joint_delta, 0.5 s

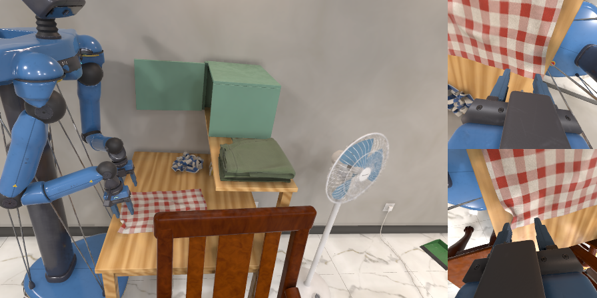R joints -17 -31 138 -3 -93 -80, 283 -164 81, 24 2 -97, 97 11 24, 50. L joints -54 -20 131 -12 -104 -33, 262 39 81, 23 2 -97, -97 -10 -24, 51. Torso joints 657. Base. Camera 528 -1119 932, 14 87 -47, 99 -10 10

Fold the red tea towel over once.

R548529421522459454480 L516493439579514570479 B500500500
